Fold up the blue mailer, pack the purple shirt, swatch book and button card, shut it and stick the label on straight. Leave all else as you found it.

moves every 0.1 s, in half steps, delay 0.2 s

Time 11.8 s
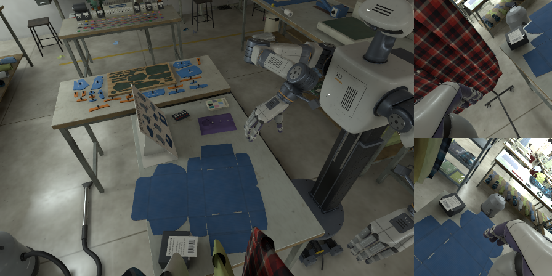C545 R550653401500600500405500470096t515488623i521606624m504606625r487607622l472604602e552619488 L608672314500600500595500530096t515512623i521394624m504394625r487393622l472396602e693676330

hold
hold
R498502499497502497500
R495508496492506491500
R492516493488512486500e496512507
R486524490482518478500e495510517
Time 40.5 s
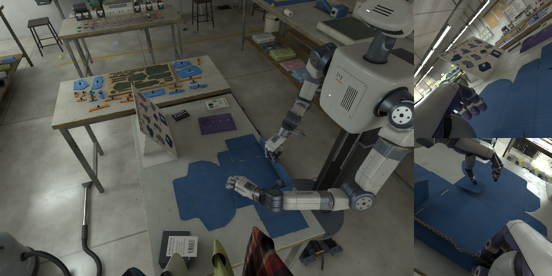C545 R582743445513597481406506467000t516536622i521548625m503548623r488547621l472549609e637718532 L530742406463587534563550440052t515487624i521420625m504419625r488419622l473417609e641714373

L541436454501510498500t500499500
L557466436500510500500
L571488419502508501500
L576498417502508501500
L576500415501510498500
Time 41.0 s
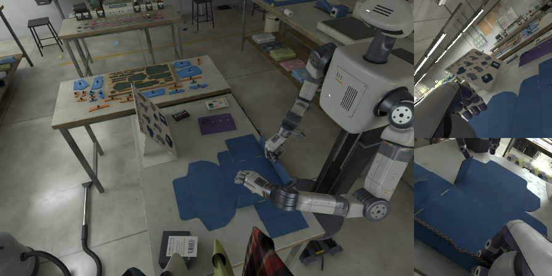C545 R582743445513597481406506467000t516536622i521548625m503548623r488547621l472549609e637718532 L541725397466587536558550435052t515487624i521420625m504419625r488419622l473417609e646710362

L575500414501510498500
L575500412501508498500
R501520502 L577502413501508498500
R499514502 L575510419500508500500
R499506502 L576522423501508498500
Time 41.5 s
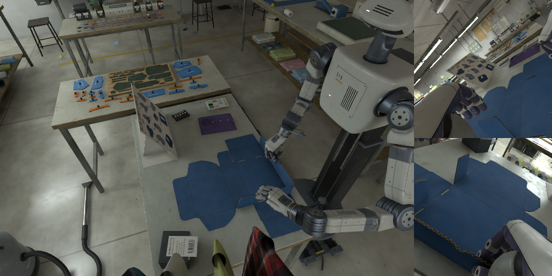C545 R582743445513597481406506467000t516536622i521548625m503548623r488547621l472549609e637718532 L558724378468587539554550432052t515487624i521420625m504419625r488419622l473417609e663706351

R498492499 L577540434
R496478499503502497500 L576554444
R494462498 L572568457
R494456498501500496500e474504482 L561576466
R494454498 L537584480
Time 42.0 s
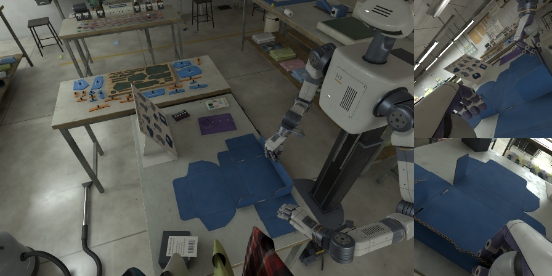C545 R581741445514597483406508467000t516536622i521548625m503548624r488547621l472549609e637719531 L577731361471587541551550430052t515487624i521420625m504419625r488419622l473417609e678702347

R494458500503500497500 L516582496
R496472499 L495556522
R498488499 L487524542
L485502556
R501504502 L487498557
